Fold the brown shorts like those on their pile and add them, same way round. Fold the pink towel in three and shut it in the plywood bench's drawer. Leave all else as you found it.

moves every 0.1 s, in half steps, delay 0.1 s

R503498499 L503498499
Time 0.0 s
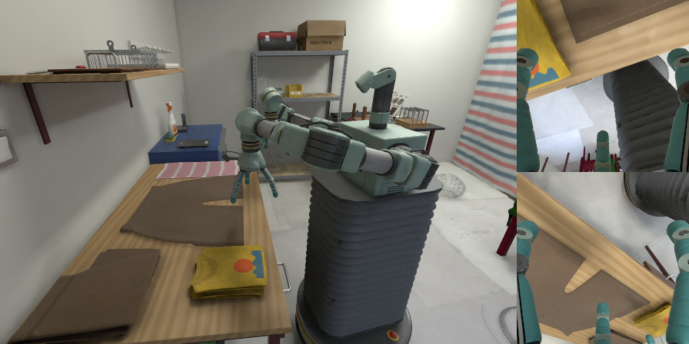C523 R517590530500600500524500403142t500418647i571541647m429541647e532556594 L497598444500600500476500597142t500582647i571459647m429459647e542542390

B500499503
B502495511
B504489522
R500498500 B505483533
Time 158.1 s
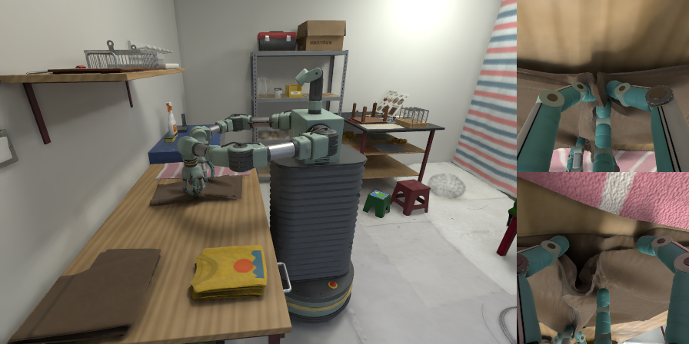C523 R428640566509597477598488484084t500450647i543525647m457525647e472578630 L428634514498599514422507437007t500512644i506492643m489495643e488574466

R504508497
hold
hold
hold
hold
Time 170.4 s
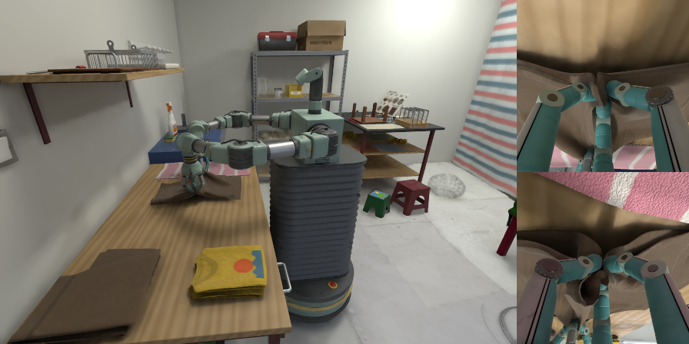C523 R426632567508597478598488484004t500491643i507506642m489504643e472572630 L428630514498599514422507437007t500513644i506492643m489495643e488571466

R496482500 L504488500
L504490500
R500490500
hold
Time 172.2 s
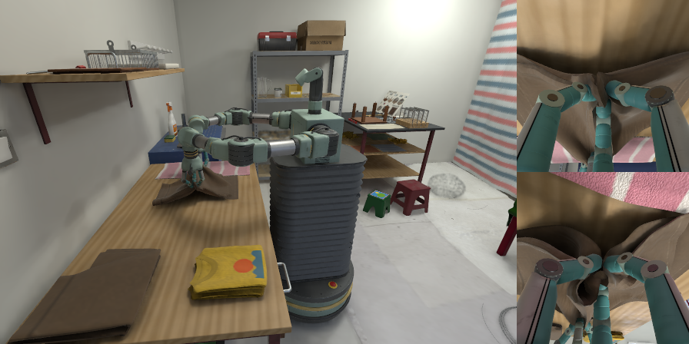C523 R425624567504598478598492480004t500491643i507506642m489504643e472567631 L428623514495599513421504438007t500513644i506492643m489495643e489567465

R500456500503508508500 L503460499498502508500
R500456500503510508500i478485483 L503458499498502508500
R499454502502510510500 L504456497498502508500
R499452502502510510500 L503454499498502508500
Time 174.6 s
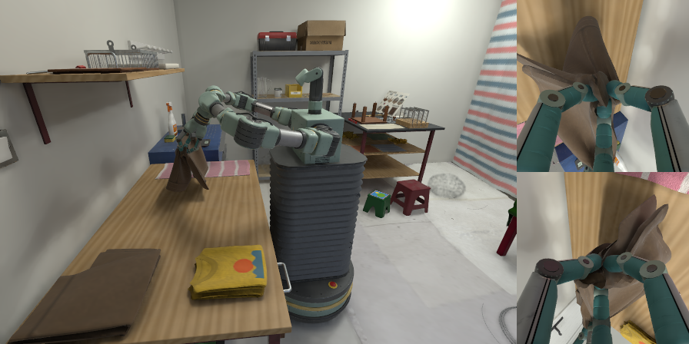C523 R417580567446581478583546467003t500490644i506505643m489503643e479547642 L422580513442581507432456441007t500513644i505492643m489496643e498548454

R491472500499500520500 L492472498499500520500
R493474501498500517500 L492474498497500519500
R493476501498502517500 L491476500498500517500
R493478501498500517500 L492478498498500517500
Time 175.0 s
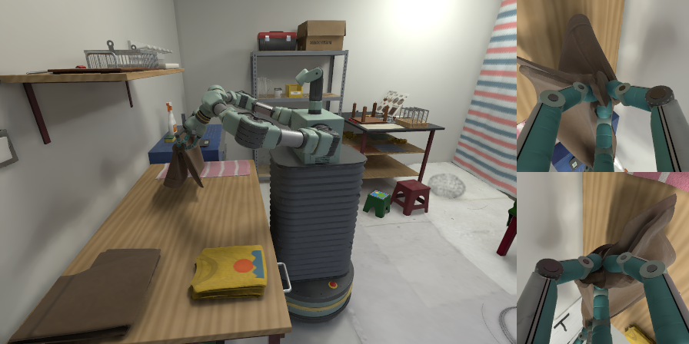C523 R415576567439576477578553467003t500490644i506505643m489503643e480547643 L420576513434575506437449442007t500513644i505492643m489496643e498547453

R491480500498500517500 L492480498499500515500
R491482500499500515500 L494482499499500515500
R492484498499500515500 L494484499499500515500
R496486500 L496488500
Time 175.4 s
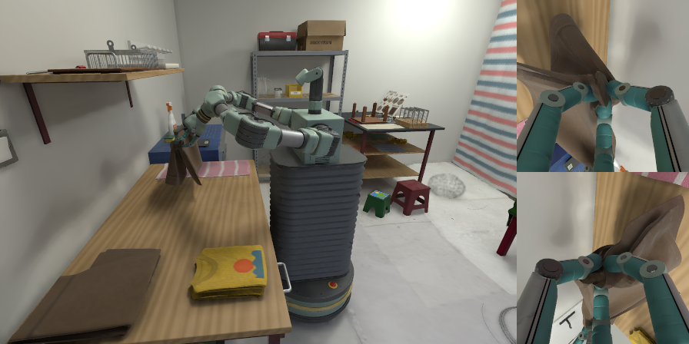C523 R413573566432570476573559466003t500490644i506505643m489503643e480547644 L418573513428569506441444442007t500513644i505492643m489496643e499548452

hold
R502494501
Lm525512482
hold
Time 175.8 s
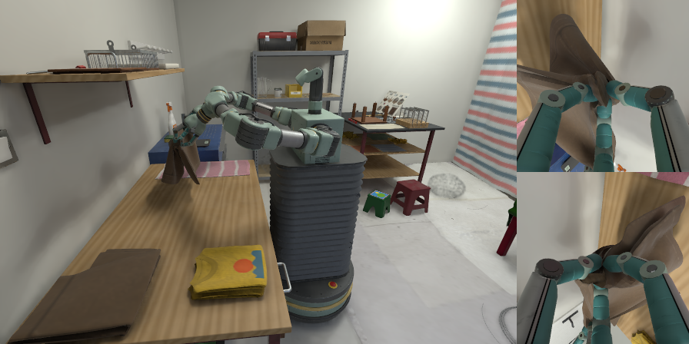C523 R413572566430567476571562466003t500490644i506505643m489503643e480547644 L417572513426567506443441442007t500513644i505492643m489496643e499548452

hold
hold
hold
hold
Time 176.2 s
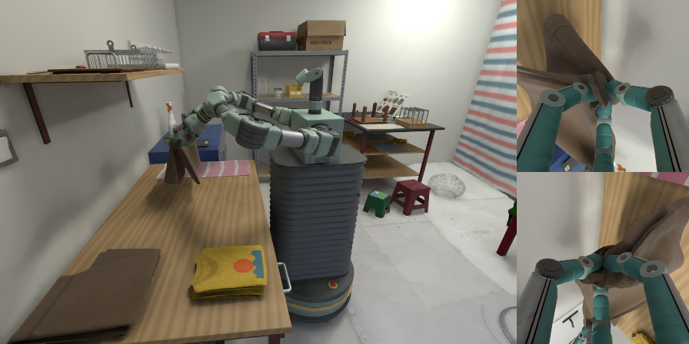C523 R413572566430567476571562466003t500490644i506505643m489503643e480547644 L417572513426567506443441442006t500513644i505492643m489496643e499548452

hold
hold
hold
hold
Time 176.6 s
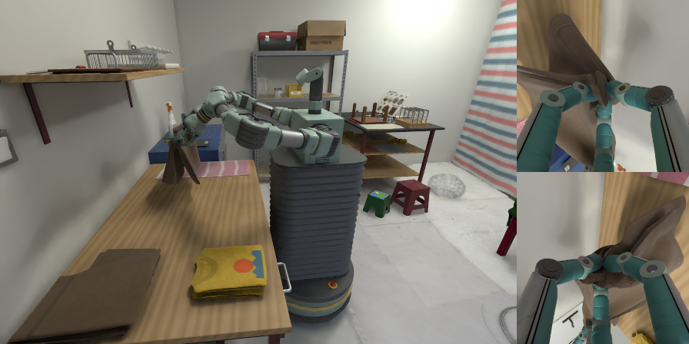C523 R413572566430567476571562466003t500490644i506505643m489503643e480547644 L417572513426567506443441442006t500513644i505492643m489496643e499548452

hold
hold
hold
hold
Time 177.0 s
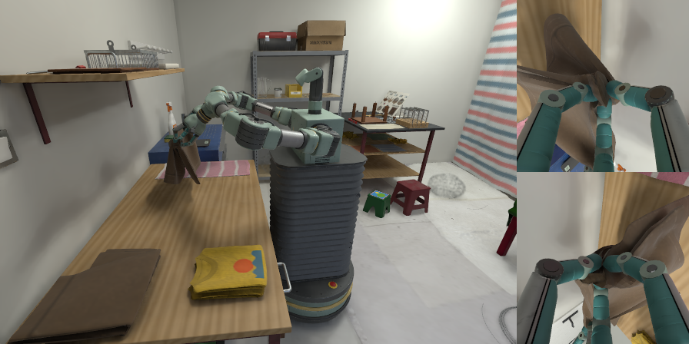C523 R413572566430567476571562466003t500490644i506505643m489503643e480547644 L417572513426567506443441442006t500513644i505492643m489496643e499548452

hold
hold
hold
hold
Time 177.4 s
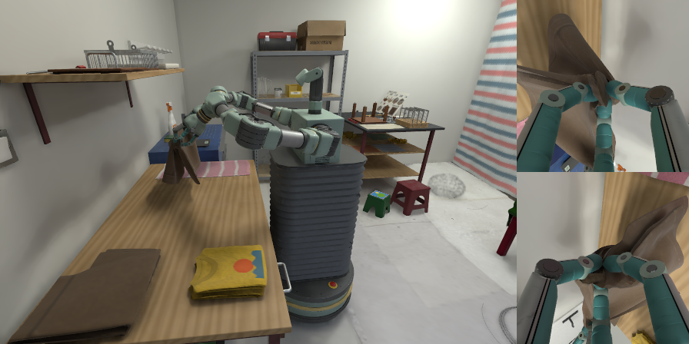C523 R413572566430567476571562466003t500490644i506505643m489503643e480547644 L417572513426567506443441442006t500513644i505492643m489496643e499548452

hold
hold
hold
hold
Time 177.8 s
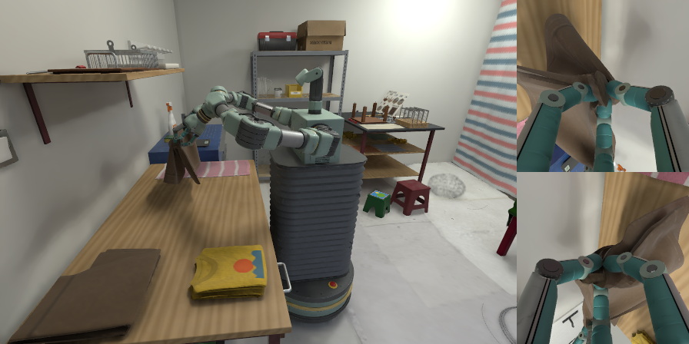C523 R413572566430567476571562466003t500490644i506505643m489503643e480547644 L417572513426567506443441442006t500513644i505492643m489496643e499548452

hold
hold
hold
hold
hold
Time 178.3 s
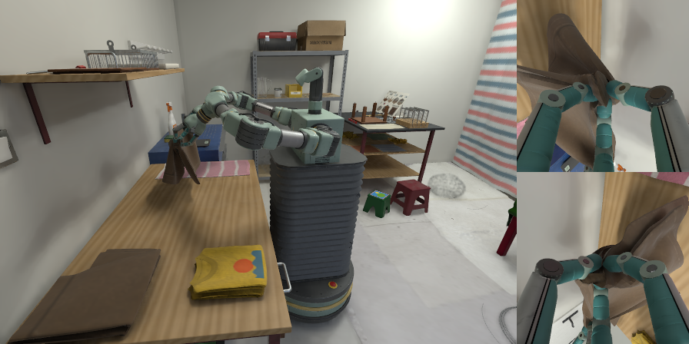C523 R413572566430567476571562466003t500490644i506505643m489503643e480547644 L417572513426567506443441442006t500513644i505492643m489496643e499548452

B500504500
B500511500
B500519499
B501526499
